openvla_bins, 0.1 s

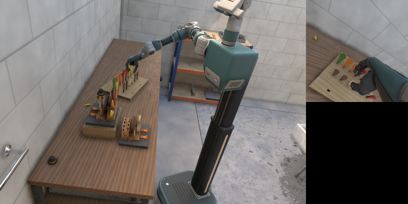R -157 -233 1736, -16 82 55, -93 -31 19, 26, tips 15 26 125, 24 67 126, 6 68 125, -10 40 66, -22 39 60. Base. Camera 960, 13 -83 -54

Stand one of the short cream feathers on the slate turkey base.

125 131 142 128 129 128 70 128 128 128 128 128 128 128 128 128 128 128 128 128 128 128 128 128 128
